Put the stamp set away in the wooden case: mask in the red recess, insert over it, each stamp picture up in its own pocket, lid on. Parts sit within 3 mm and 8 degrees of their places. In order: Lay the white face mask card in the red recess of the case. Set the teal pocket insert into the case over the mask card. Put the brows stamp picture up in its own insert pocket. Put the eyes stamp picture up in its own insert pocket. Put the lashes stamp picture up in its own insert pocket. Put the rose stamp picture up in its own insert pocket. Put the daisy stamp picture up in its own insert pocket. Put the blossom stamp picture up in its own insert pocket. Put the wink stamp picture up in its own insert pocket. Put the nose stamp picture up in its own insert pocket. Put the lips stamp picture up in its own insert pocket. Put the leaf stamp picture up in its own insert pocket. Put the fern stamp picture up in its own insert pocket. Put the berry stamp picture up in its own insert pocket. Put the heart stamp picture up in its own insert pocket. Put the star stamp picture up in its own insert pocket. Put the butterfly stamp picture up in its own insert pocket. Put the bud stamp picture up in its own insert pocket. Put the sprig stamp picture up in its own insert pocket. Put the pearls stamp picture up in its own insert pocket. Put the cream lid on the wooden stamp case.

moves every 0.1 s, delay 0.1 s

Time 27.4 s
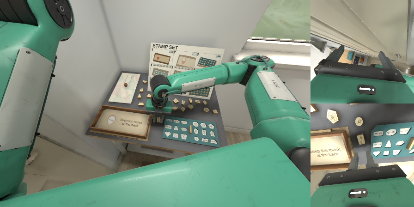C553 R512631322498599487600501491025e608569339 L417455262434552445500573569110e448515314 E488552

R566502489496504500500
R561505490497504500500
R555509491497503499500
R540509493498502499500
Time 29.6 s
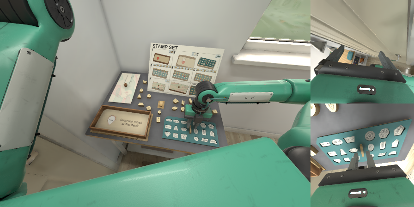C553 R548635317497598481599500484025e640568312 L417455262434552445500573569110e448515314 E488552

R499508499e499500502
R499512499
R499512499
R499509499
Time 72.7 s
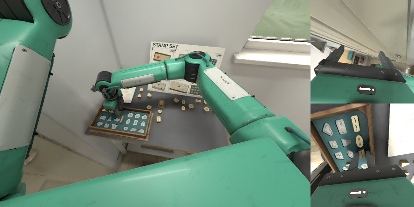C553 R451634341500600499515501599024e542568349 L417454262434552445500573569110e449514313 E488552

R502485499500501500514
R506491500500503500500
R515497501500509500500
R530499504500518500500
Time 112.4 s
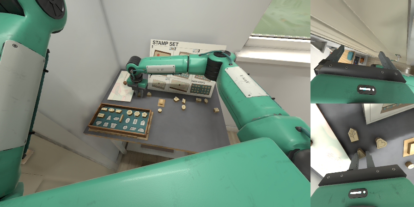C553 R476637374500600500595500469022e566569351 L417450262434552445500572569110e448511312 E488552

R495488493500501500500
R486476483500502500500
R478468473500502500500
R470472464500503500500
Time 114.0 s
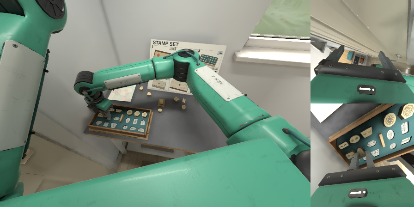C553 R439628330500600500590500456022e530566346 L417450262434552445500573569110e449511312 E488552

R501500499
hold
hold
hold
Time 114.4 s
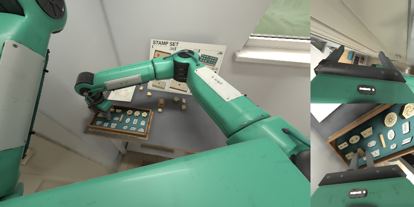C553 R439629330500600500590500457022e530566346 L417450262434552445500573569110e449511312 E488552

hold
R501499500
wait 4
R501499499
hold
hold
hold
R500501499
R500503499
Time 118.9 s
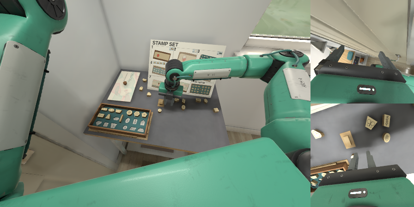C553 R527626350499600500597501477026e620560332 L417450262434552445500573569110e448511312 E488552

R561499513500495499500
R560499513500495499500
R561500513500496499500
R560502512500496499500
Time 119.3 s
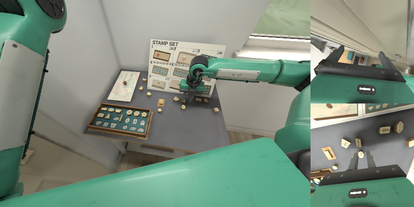C553 R553626356500600500599500484026e639560315 L417450262434552445500573569110e448511312 E488552

R557506512501496499500
R549511510501496500500e519500472
R537511508500497500500
R521507505
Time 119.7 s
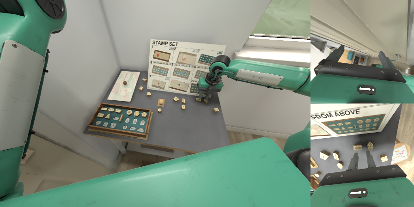C553 R576630361499600500599501490026e648561302 L417450262434552445500573569110e448511312 E488552

R509504501
hold
hold
hold
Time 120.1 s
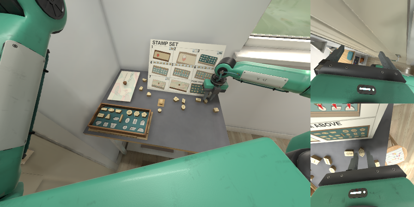C553 R580632362499600500600500490026e648561301 L417450262434552445500573569110e448511312 E488552

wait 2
R498498499
hold
R498498499
hold
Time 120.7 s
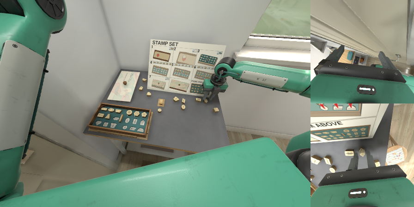C553 R579632362500600500600500490026e648561301 L417450262434552445500573569110e448511312 E488552

hold
R499503499500499499500
R499507499
R499511499
R500512499501499500500
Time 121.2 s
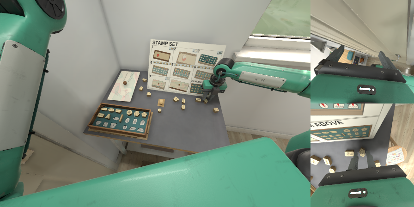C553 R579634362500600500600500491026e648562302 L417450262434552445500573569110e448511312 E488552

R500508499
R500503499500500500487
R499501499
hold
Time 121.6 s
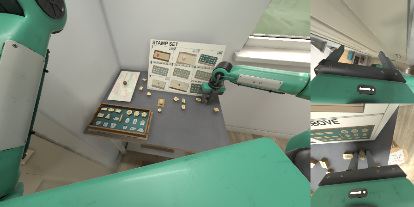C553 R579638362500600500600500492017e647562302 L417450262434552445500573569110e448511312 E488552

hold
R499498499
R499494499500500500494
R499488499
R500477499
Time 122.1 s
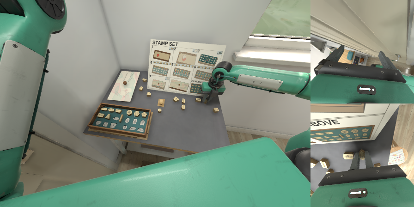C553 R579636362500600500600500492017e648562302 L417450262434552445500573569110e448511312 E488552

R499468499
R495472498500499500500
R489482497500497500500
R475492493500492500500
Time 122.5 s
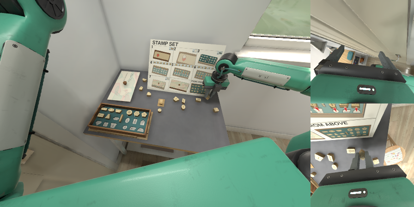C553 R578626362500600500600500493017e648560302 L417450262434552445500572569110e448511312 E488552

R460497490500487500500e485497526
R447499487500483500500e477497534
R439499485500480500500e469497539
R437499483500480500500e465500542
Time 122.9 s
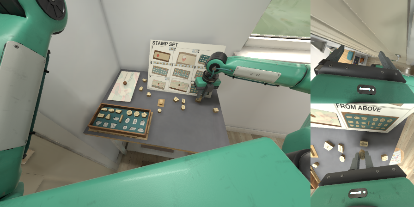C553 R560625358500600500599500514017e639559315 L417451262434552445500573569110e448512312 E488552

R437498483500480500500e460500542
R438499483500480501500e457500540
R438499484500480501500e454500538
R437499484500479501500e448502537
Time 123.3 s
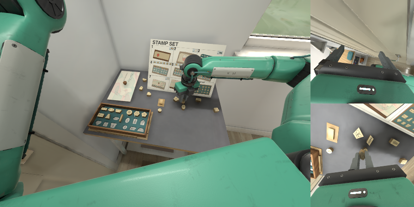C553 R533624351501600500590499543017e620559332 L417450262434552445500573569110e448511312 E488552

R437499484500480501500e443503534
R438499484500480501500e442502529
R438499484500480500500e439502527
R438499484501480500500e437502522
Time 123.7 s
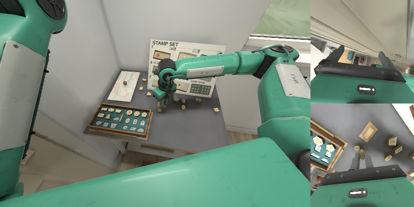C553 R507624344500600500573500568017e595559346 L417450262434552445500573569110e448511312 E488552

R437499484501480501500e437501517
R437499484500479501500
R438499484500479501500
R438499483500480501500
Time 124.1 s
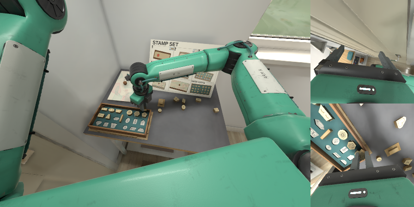C553 R480625338500600500549500587017e567560351 L417451262434552446500573569110e448511312 E488552

R440499484500481501500
R445501486500482501500
R454503488501485500500
R470506492501490500500
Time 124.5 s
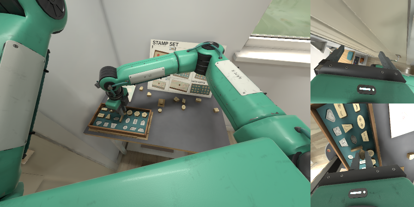C553 R455625332500600500523500597017e543562350 L417451262434552446500572569110e449511312 E488552

R485509496500495501500
R496508499500498501500
R500504500
R501501499
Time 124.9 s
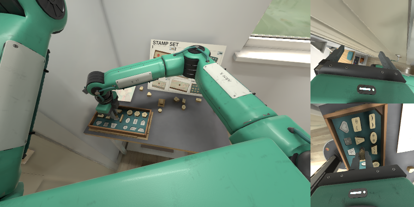C553 R449628330500600500516500599017e539564349 L417451262434552446500572569110e449511312 E488552

hold
hold
hold
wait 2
R501499500
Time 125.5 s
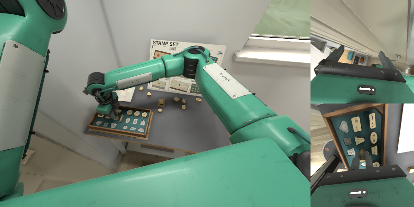C553 R449629330500600501516500599017e539564349 L417451262434552445500573569110e449511312 E488552

R502500500
hold
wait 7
R500500499
R499502498
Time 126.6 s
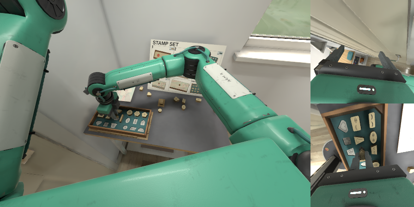C553 R449629331500600501516500599017e539564349 L417451262434552445500573569110e449511312 E488552

R499506498
R499508499
R500507499
R501506499
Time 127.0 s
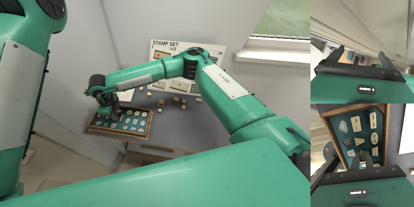C553 R449632330500600501516500599017e539566349 L417451262434552445500572569110e449511312 E488552

R501505499
R500504499
R500502499
hold
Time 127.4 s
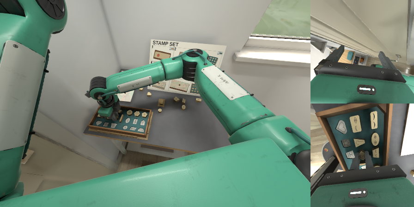C553 R449634330500600500516500599017e539567349 L417451262434552445500573569110e449511312 E488552

hold
R501500500500500500510
R501500500500500500507
hold
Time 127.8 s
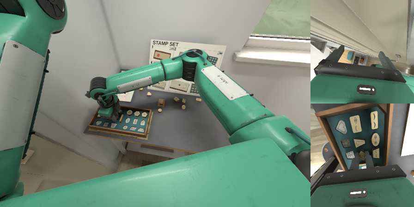C553 R449634330500600500516500599027e539567349 L417451262434552446500572569110e449511312 E488552

R500499499
R500495499
R500488499
R503483499500501500500
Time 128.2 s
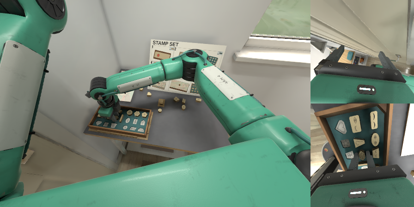C553 R449633330500600500516500599024e539566349 L417451262434552445500573569110e449511312 E488552

R507482500500503500500
R518486503500508500507
R535493507500515500500
R551498510500522500500
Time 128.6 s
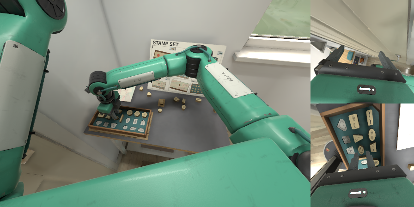C553 R454627331500600501524500597024e547562351 L417451262434552445500572569110e449511312 E488552

R560499512500526500500
R564499513500528500500
R565499513499528499500e566496496
R565499512499529499500e565496491
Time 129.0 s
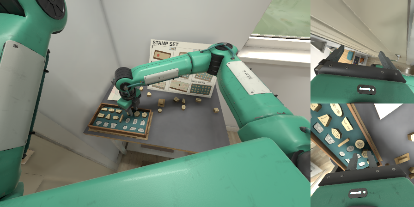C553 R480627337499600501559500580031e574561351 L417451262434552445500573569110e448511312 E488552

R565499513500529499500e566497486
R565500513500528500500e566498481
R565500513499528500500
R564501512499529499500
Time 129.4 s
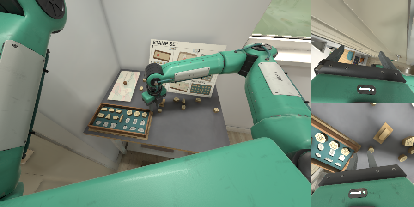C553 R508626343499600500587501549031e604560342 L417450262434552445500573569110e448511312 E488552

R563502512500528499500
R560506512500527499500
R555510511500524499500
R541511508500518499500
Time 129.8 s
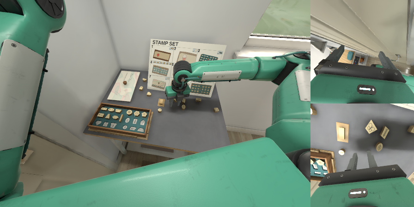C553 R534629348499600500600501509031e627562327 L417450262434552445500573569110e448511312 E488552

R523508504500511500500e516501485
R510504502500505500500e506498494
hold
hold
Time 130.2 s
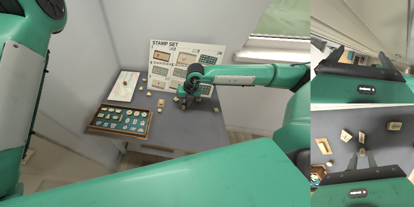C553 R544632350499600500600501494031e631562323 L417451262434552445500573569110e448511312 E488552

hold
hold
hold
hold
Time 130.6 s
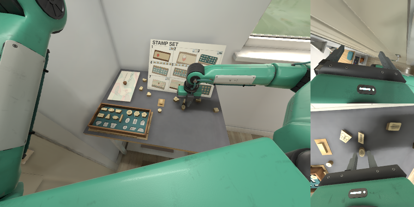C553 R544632350499600500600501495031e631562323 L417450262434552445500573569110e448511312 E488552

R498499498
hold
R498499499
hold
hold
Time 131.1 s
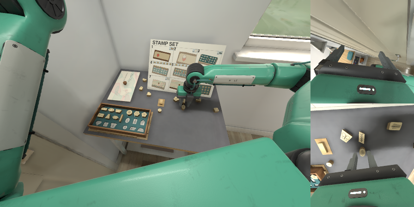C553 R543632350499600500600501495031e631562323 L417450262434552445500573569110e448511312 E488552

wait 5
R500503499501500499500
R500507499
R500510498
R500510499
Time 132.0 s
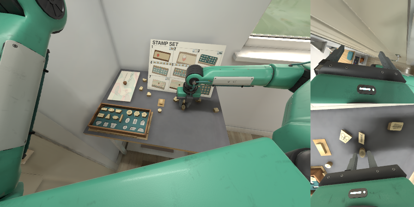C553 R543635350500600500600500495031e631563323 L417450262434552445500573569110e448511312 E488552

R499508499
R499504499500500500484
hold
hold
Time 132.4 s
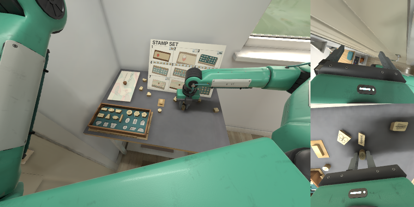C553 R543638350500600500600500495020e630564324 L417450262434552445500573569110e448511312 E488552

hold
hold
R498494498500502500494
R494488497500506499500
R486476495500515499500
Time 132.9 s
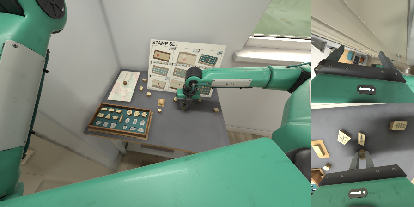C553 R542635350500600500600500491020e630564324 L417450262434552445500573569110e448511312 E488552

R477468493500524500500
R470472492500532500500
R467483490500537500500e474495521
R466492490500538500500e470496522
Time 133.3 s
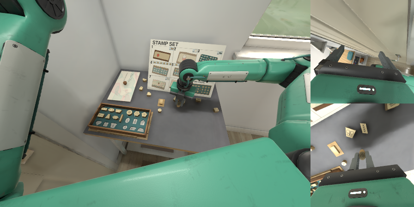C553 R531625346501600500586499449020e621561331 L417450262434552445500573569110e448511312 E488552

R465497490500538500500
R465499489500539500500
R465499488500540500500
R466499489500539500500
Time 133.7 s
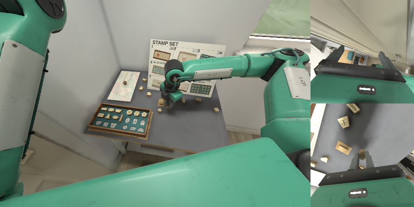C553 R516624342501600500544499410020e608561340 L417450262434552445500573569110e448511312 E488552

R465499489500539500500e466502516
R465499489500539500500e466500515
R465499489500540500500
R466499490500539500500
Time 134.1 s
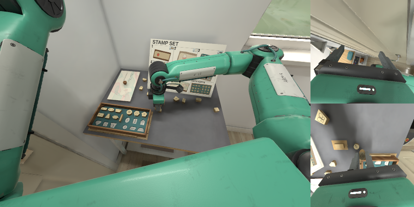C553 R502623338501600499487499401020e593560346 L417449262434552445500572569110e448510311 E488552

R466499490500539500500
R465500489500539500500
R465499489501539500500
R465499489501539500500
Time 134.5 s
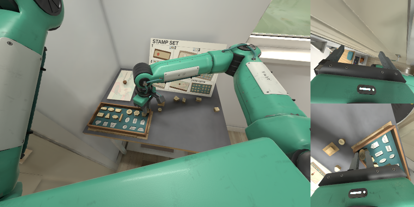C553 R487623334501600499435500424020e577562350 L417449262434552445500573569110e448510311 E488552

R466499489500539500500
R466499490500539500500
R466499490500539500500
R470501491500535500500
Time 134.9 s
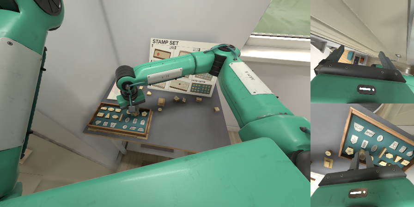C553 R472623330500600499404500472020e562564351 L417449262434552446500573569110e448510311 E488552

R475503492500529500500
R484506494500519501500
R492509496500510501500
R498508498500504500500
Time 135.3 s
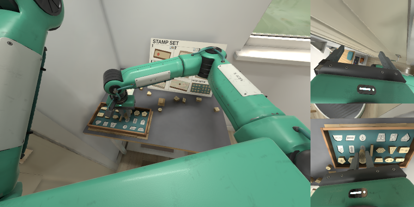C553 R465626328499600499400499502020e555566351 L417449262434552446500572569110e449510311 E488552

R499505499
hold
hold
hold
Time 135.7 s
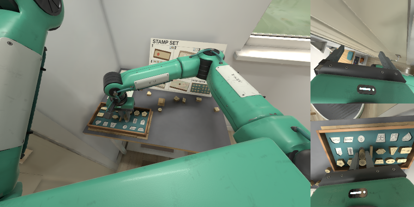C553 R464627328500600499400500503020e554567351 L417449262434552445500573569110e448510311 E488552

hold
hold
R502499499
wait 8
R500501499
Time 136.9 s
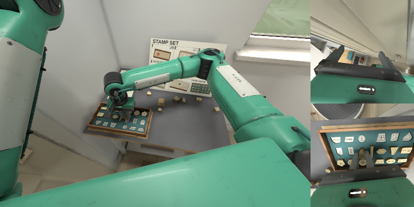C553 R465627328500600499400500503020e554567351 L417449262434552445500573569110e448510311 E488552

R500503499
R500506499
R500508499
R500508498
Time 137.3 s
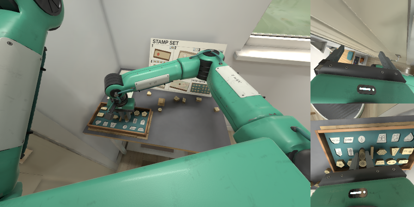C553 R465630328500600499400500503020e554568351 L417449262434552445500573569110e448510311 E488552

R501507498
R501506499
R500504500
hold
